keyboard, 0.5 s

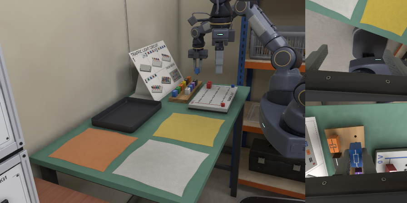R 256 443 1629, 0 100 0, 92 0 -39, 21. L 206 228 879, 0 100 0, 20 0 98, 110. Base. Camera 550, -2 37 93, 100 4 0

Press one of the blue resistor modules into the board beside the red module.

R> d9 r17 s79 x21
